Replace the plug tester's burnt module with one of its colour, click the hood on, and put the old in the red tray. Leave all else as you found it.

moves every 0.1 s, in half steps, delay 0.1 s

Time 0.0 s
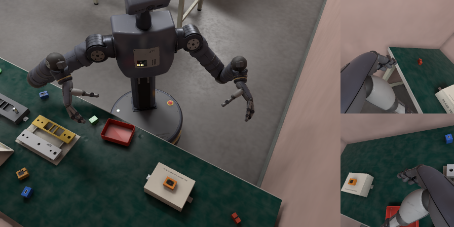C557 R429736406583553483462533413096t515488623i521606624m504606625r487607622l472604602e352763463 L584750418449550430418497558096t515512623i521394624m504394625r487393622l472396602e588795508

hold
Rm500498500
Ri498500500m500481499r500489501l500498501
Ri496500500m500456485r500458494l502476507
Ri495500500m502445462r502437467l506446496
Rm502459456r503449447l507439468
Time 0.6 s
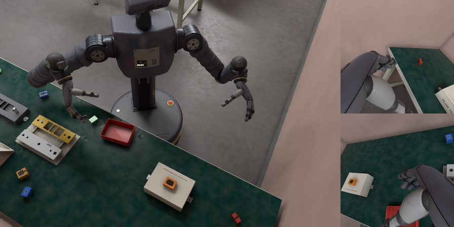C557 R429736406583553483462533413080t515488623i517606624m504561609r488563613l474577609e352763463 L584750418449550430418497558096t515512623i521394624m504394625r487393622l472396602e588795508

Ri498500500m502482469r502477457l505461455
Rl501489465
Rm500499494r500500496l500500486
Rm500500495r500500498l500502495
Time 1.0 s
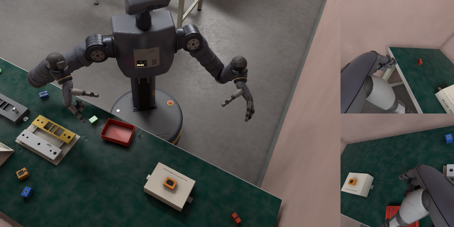C557 R429736406583553483462533413072t515488623i516605624m506543578r490540571l478538563e352763463 L584750418449550430418497558096t515512623i521394624m504394625r487393622l472396602e588795508

Rr500500498l500501497 Lm500502500
Rr500500498 Li498500500m500519499r500511501l500502501
Rr500500498l501500498 Li496500500m500544485r500542494l502524507
Rr500500498 Li495500500m502555462r502563467l506554496
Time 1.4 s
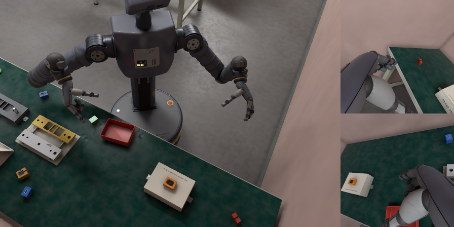C557 R429736406583553483462533413072t515488623i515605624m506543574r490540568l478539560e352763463 L584750418449550430418497558092t515512623i519394624m504416623r487410622l472402605e588795508

Lm502541456r503551448l507561468
Li498500500m502518469l505539455
Rr500501499 Ll501511465
Lm500501494l500500486
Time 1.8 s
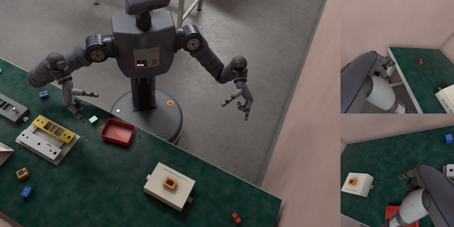C557 R429736406583553483462533413072t515488623i515605624m506543574r490540567l479539560e352763463 L584750418449550430418497558072t515512623i516395624m506457579r490461571l479462566e588795508

Lm500500495r500499495l501500495
Ll501499496 B500500494
Lr500500498l501500498 B500500479
L498500499r500500499l500500499 B500500461
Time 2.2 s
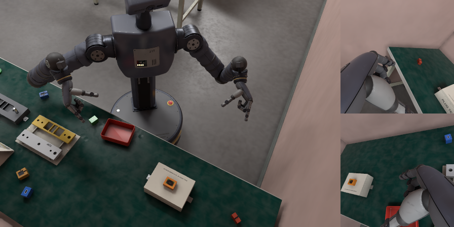C557 R427735407583553481460533414072t515488623i515605624m506543574r490540566l479539559e351763466 L582750415447550431420497559072t515512623i515395624m506457574r490460567l479461560e588795506

R497500501 Ll500500499 B500500448
L496498498 B500500446
R497500501 B500500454
B500500471
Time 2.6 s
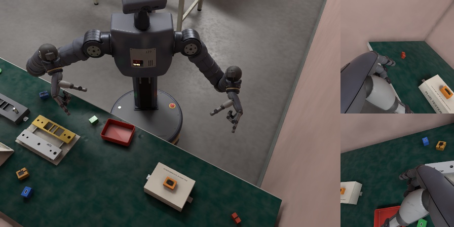C557 R410736415579552469448533421072t515488623i515605624m506543574r490540566l479539559e345763485 L565750400438550440429497571072t515512623i515395624m506457574r490460566l479461559e585795489

R503500499
L504502502
hold
L502500501
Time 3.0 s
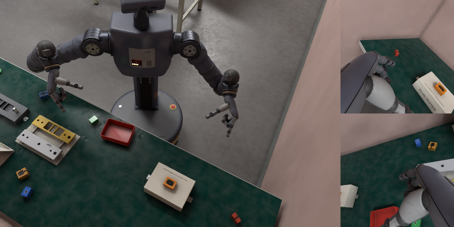C557 R409736416579553468446533422072t515488623i515605624m506543574r490540566l479539559e344763488 L564750399437550441431497572072t515512623i515395624m506457574r490460566l479461559e584795487

hold
hold
R516510490496492498500t500502501i500498501 L495502496503498499500t500498501i500502501
R533520476493486497500t500510501i500490501 L490504493506498501500t500490501i500510501
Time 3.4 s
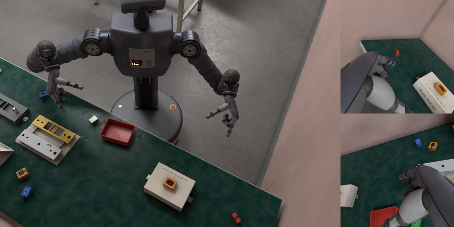C557 R410736416580552469448532420071t515488623i515605624m506543574r490540566l479539559e345763488 L564750399437551441430496572071t515512623i515395624m506457574r490460566l479461559e585794487

R550526455488480492500t500512501i500488501 L483504490509496500500t500488501i500512501
R564522440486478491500t500513501i500488500 L482504487510496498500t500487501i500512500
R570518431489482490500e493470463 L478506485510494498500i500512500
R569514429492486489500i500494500e512496433 L476508484512494499500i500507500
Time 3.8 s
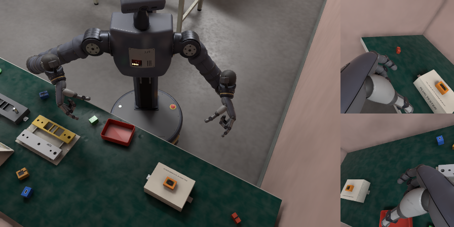C557 R423741405586545478462528412049t515503626i516590625m506543574r490540566l479539559e344761483 L560752396439555443428492569048t515497626i516411625m506457574r490460566l479461559e587791482

R573512426494490490500t500503498e536530404 L471508482512494499500t500497498i500506500
R579512422494492493500t500506500i500486500r500500499e555542389 L466510477512492497500t500492499i500504500
R583512422497494496500t500500499i500499500r500500499 L465510477511492496500t500490500i500513499m500500499r500500499
R586514426501496498500t500501500r500500499 L465510477509492495500t500499500i500502500m500500501r499500500
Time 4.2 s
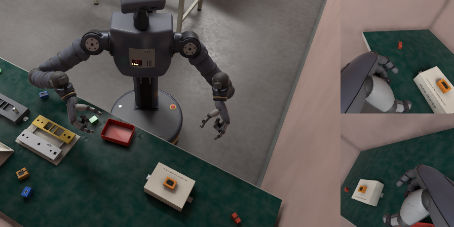C557 R439744389590540482470527408040t515507625i516581625m506543574r490540566l479539559e355768462 L553754392443561445424488564037t515490624i516420625m506457574r490460566l479461559e588788474

R589516429502498501500r500500501 L464512474506494496500t500498500r499500500
R590520432500500504500 L464512474504494495500m500500501r500500501
R590524436501500507500 L464512474503494495500
R593528440503502508500 L466512473500494496500
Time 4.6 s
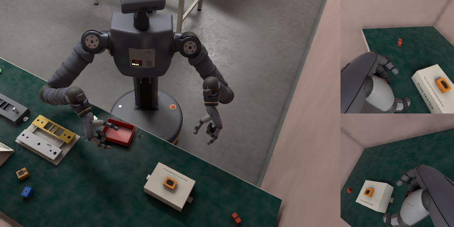C557 R458748375589542484471527408043t515507625i516586625m506543574r490540567l479539559e372772443 L546757386449565444420488559035t515488624i516419625m506457575r490460566l479461559e584786465

R594530443501504512500r500500499 L466512473500494496500
R595532445500504513500 L471512473498494495500
R593536449499506517500 L473512474496494494500
R593540453498508519500 L474510476495494496500
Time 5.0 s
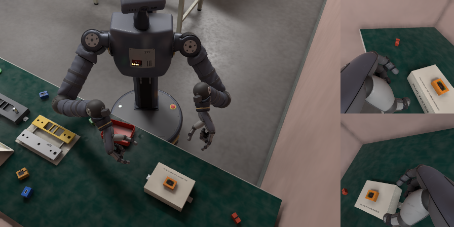C557 R478755363584551483467524409043t515507625i516586625m506543574r490540566l479539559e390772431 L540759380454566441417492556035t515488624i516419625m506457575r490460567l479461559e580787459

R592542455494508522500 L475508479495496496500
R589544458493508523500e584484467 L479508479495496496500
R580542463491508524500e572472470 L480508482495496497500
R569540466488510525500e567474474 L481506484495498497500
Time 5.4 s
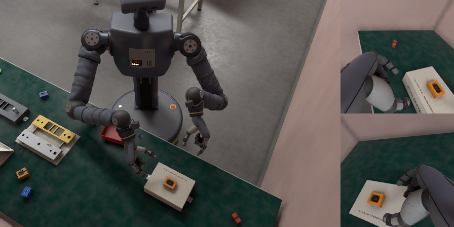C557 R496765354574563476459514410043t515507625i516586625m506543574r490540566l479539559e408768424 L535761375458565437415496553035t515488624i516419625m506457575r490460567l479461559e576787456

R558536470487508523500e564482482 L485506486495498496500
R549530477488508521500 L487506485495498497500
R529518485491506514500 L491502491496498498500
hold
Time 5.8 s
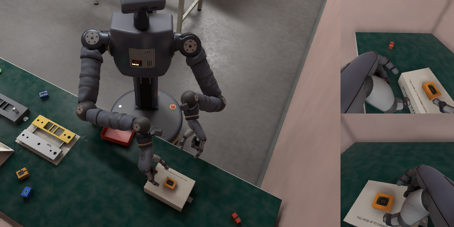C557 R506772349563571467453500411043t515507625i516586625m506543574r490540566l479539559e419765421 L532762372460564435415500552035t515488624i516419625m506457575r490460567l479461559e573788455

hold
hold
R512510494t500501500i500496500
R523522489t500504500i500494500
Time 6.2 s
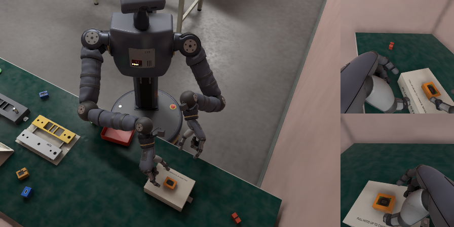C557 R507773348563570466453500412042t515507625i516586625m506543574r490540566l479539559e420765421 L532762372460564435415500552035t515488624i516419625m506457575r490460567l479461559e573788455

R528528487502498501500i500494500
R524528487i500494500
R520526490t500503500i500495500 L500500500
R514522493t500503500i500496500
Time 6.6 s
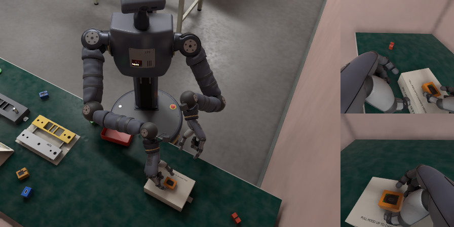C557 R512778345563571468454500411035t515511625i516578625m506543574r490540566l479539559e425766422 L532762372460564435415500552035t515488624i516419625m506457575r490460567l479461559e573788455

Rt500503500i500496500
R501504498t500504500i500496500
R500500500t500504500i500496500
Rt500505500i499496500
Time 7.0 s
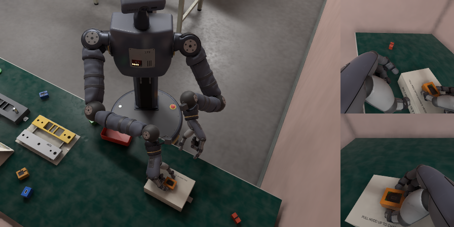C557 R513780345563571468454500411028t515515625i516573625m506543574r490540566l479539559e426767422 L532762372460564435415500552035t515488624i516419625m506457575r490460567l479461559e573788455

Rt500505500i499496500
Rt500505500i500496500
Rt500505500i500496500
Rt500505500i500501500
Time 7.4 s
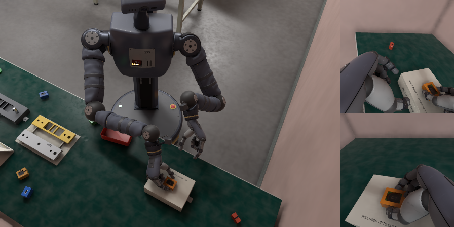C557 R513780345563571468454500411021t515521625i515571626m506543574r490540566l479539559e426767422 L532762372460564435415500552035t515488624i516419625m506457575r490460567l479461559e573788455

Rt500508498i501492498
Rt502524493i504475492m500500498r500500498l500500498
Rt504538485i506462483m500500497r500500497
Rt504541483i506460481m500500497r500500497l501500497
Rt504541483i506460481m500500497r500500497
Rm500500497r500500497l501500498
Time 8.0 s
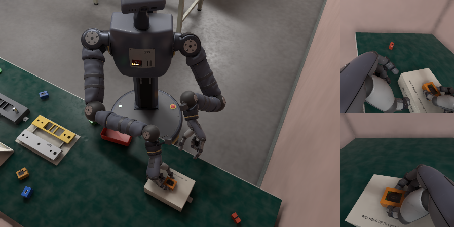C557 R513780345563571468454500411018t515523624i516569625m506543570r490540563l479539556e427767422 L532762372460564435415500552035t515488624i516419625m506457575r490460567l479461559e573788455

R498492499m500500497r500500497l500500498
R498486499m500500497r500500497l500500498
R498480499
R497474501t506541482m500500497r500501497l500501498
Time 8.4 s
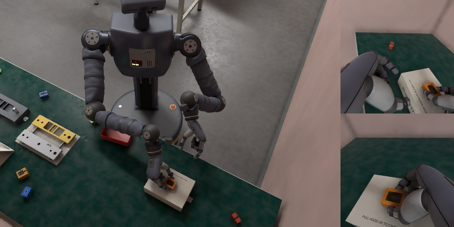C557 R513780345562572468454501411018t514523624i515569625m506543567r490540559l479539554e427766422 L532763372460564435415500552035t515488624i516419625m506457575r490460567l479461559e573788455

R497466501
R498474504 Lr500500499
R500480500m500501498r500501499l500501498e496484494
R501478498
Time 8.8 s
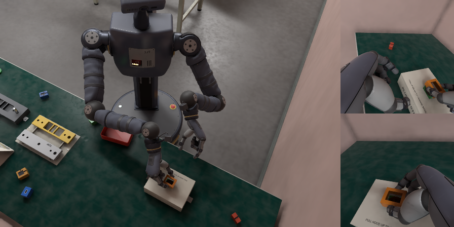C557 R513774345563571468454500411018t515524624i515569625m506544564r490541557l479541552e427764421 L532762372460564435415500552035t515488624i516419625m506457575r490460566l479461559e573788455

R496466500500498500500
R488456501501494498500m500501499r499501499 L496500498
R458454500499484497500 L488506483
R426462498498474495500 L474512466503498499500
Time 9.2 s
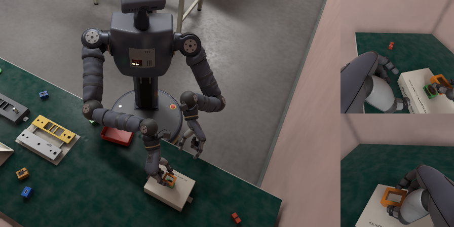C557 R510765345565570471459500409018t515524624i515569625m506545563r490542556l478541551e422761419 L532763371460564435415500552035t515488624i516419625m506457575r490460566l479461559e572788454

R402474496499466493500e387502509 L458518445505496498500e462490458
R393484496499462493500e383500518 L447522430506494496500
R395490497499462493500e393500525 L448524427507494494500
R402490498499466493500e410498526 L454526434507494494500
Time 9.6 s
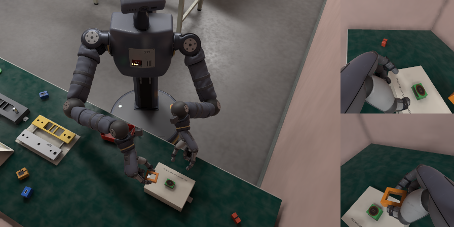C557 R488761345573567488483501401018t515524624i515569625m506545562r490542556l478541551e399761422 L522768357464568437413500549035t515488624i516419625m506457575r490460566l479461559e563785444

R412490498498472495500e429496524 L467532453504494497500
R429492500498480495500e449496520 L480534473503496499500
R460496501 L493524488
hold
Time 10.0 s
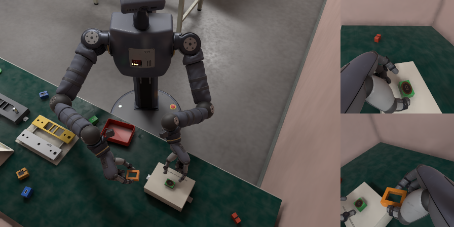C557 R474759345577564498498500400018t515524624i515569625m506545562r490542556l478541551e388760426 L517774350467571437411500546035t515488624i516419625m506457575r490460566l479461559e557785441

hold
R502500501
L498502499t500496500i500504500
L494512490t500495500i500505500
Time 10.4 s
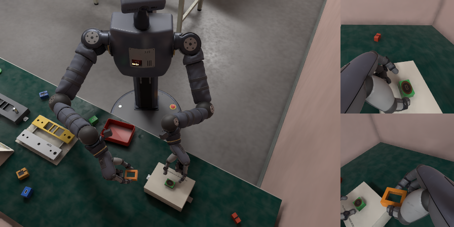C557 R474759345577564498498500400018t515524624i515569625m506545562r490542556l478541551e388760426 L517774350467571437411500546034t515487624i516419625m506457575r490460566l479461559e557785441

L490524480
L489530477t500496500i500505500
L491528482t500496500
L494516493i500504500
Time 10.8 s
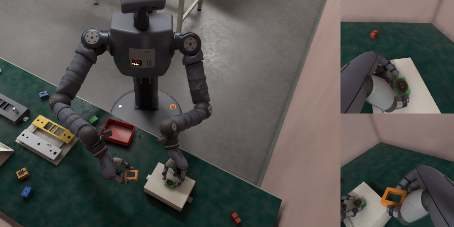C557 R474759345577564498498500400018t515524624i515569625m506545562r490542556l478541551e388760426 L515780346467571437411500546026t515482624i516426625m506457575r490460566l479461559e554786441

L498504499t500496500i500504500
Lt499496500i499504500
Lt499496500i499504500
Lt500497499m500500499
Lt501490498i501510498m500500497r500499498l500499498
